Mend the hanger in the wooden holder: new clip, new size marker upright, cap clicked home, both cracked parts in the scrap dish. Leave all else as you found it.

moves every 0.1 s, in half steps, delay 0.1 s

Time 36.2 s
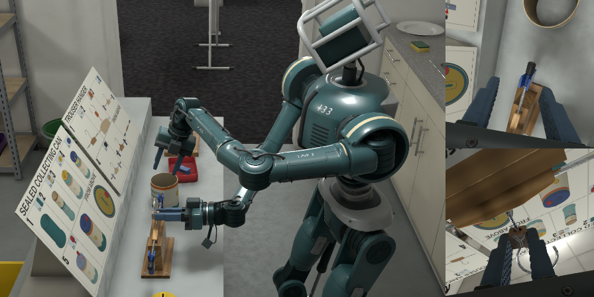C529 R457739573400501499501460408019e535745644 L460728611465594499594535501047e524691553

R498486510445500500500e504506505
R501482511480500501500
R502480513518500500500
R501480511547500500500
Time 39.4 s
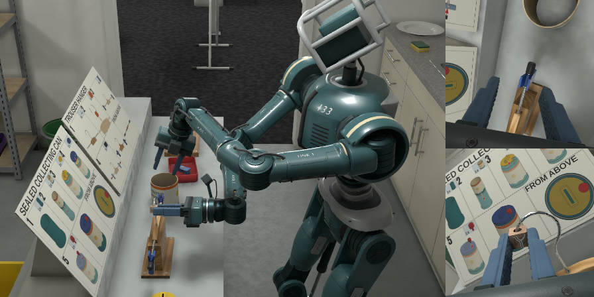C529 R457733564400500500500515599019e515722639 L460728611465594499594535501047e524691553

R500530500535498499500
R500530500515500499500
R502522499
R502512499
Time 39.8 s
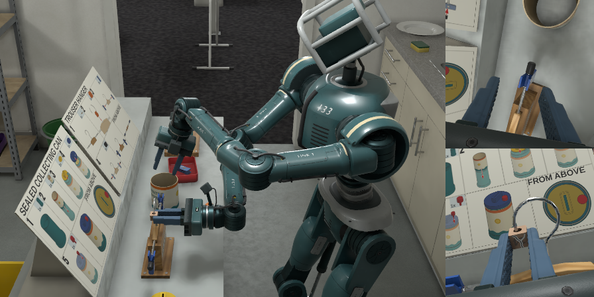C529 R458738564400501500500500600019e516723638 L460728611465594499594535501047e524691553

hold
hold
hold
R512500501
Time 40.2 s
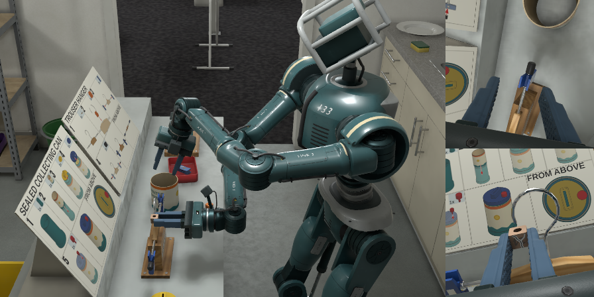C529 R458739564400501500500500600019e516723638 L460728611465594499594535501047e524691553

R525500501
R540500501e502502499
R549500501497500499500
R558500510487498491500
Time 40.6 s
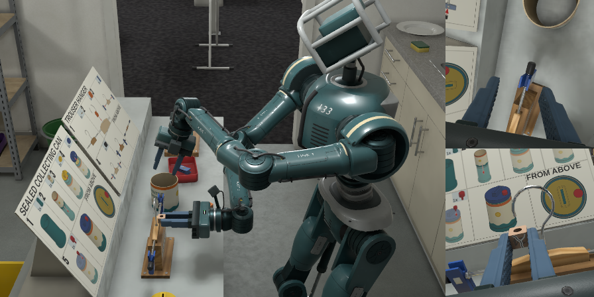C529 R465739564400501499499501600019e517724639 L460728611465594499594535501047e524691553

R562506523475496481500
R559508545465494473500 L500500500
R551510564460496468500
R542512588454498460500
